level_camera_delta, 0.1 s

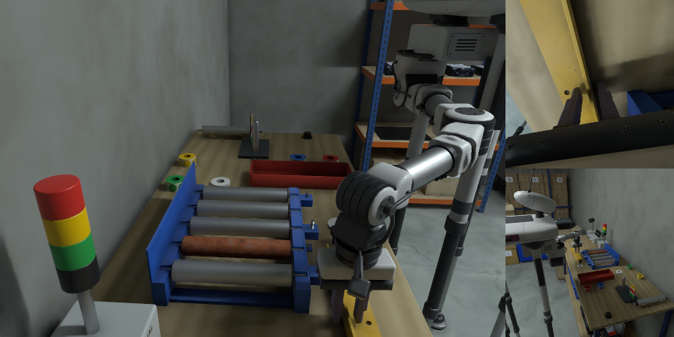R 163 473 446, 0 100 0, -100 0 1, 26. Base. Camera 500, 0 42 91, 100 -1 0

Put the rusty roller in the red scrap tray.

R500477500500496500500 B500500500
